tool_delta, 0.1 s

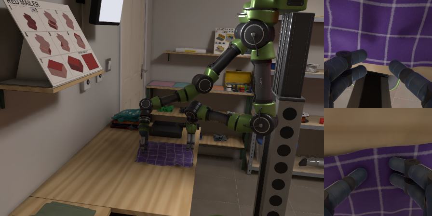R -75 661 1534, 0 100 0, 7 0 100, 28, tips 0 -23 146, 12 22 147, -12 22 147. L 175 620 1494, -2 100 -1, 4 1 100, 27, tips 0 23 146, 12 -22 147, -12 -22 147. Base. Camera 678, 1 27 96, 100 -4 0

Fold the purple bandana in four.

R499501503500500500501t500500501i500501500m500501501 L498512503499498508501t500500499i500500500m500499499
